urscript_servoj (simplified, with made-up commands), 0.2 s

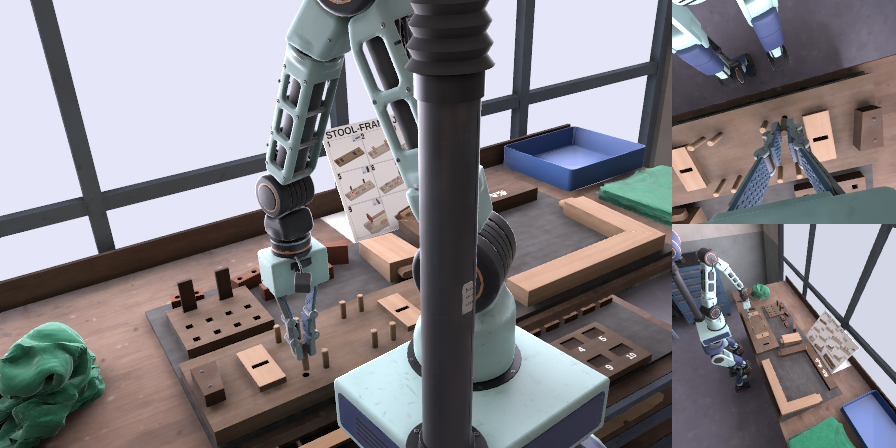R joints -29 15 -12 142 8 24 15, 310 91 105, -1 0 -100, 9 100 0, 11. Torso joints 376. Base. Camera -449 490 731, 76 -49 -43, -56 -82 -7
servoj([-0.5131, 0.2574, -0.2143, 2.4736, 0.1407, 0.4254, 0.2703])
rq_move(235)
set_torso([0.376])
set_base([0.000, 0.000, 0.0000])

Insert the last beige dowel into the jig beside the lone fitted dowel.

servoj([-0.5199, 0.2610, -0.2112, 2.4842, 0.1431, 0.4023, 0.2772])
rq_move(255)
